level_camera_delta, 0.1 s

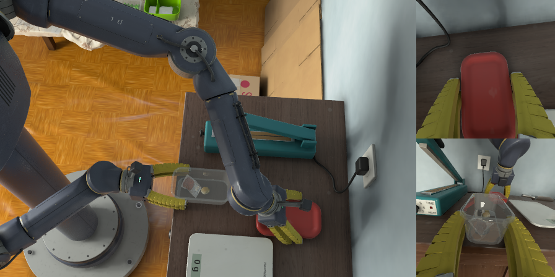R -73 1256 421, 99 3 -9, -9 0 -100, 76. L 214 1261 333, 56 83 -4, -7 0 -100, 94. Camera 2081, -1 91 41, 100 1 0

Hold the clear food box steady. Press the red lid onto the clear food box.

R500500500500500500494 L500499500500500500493
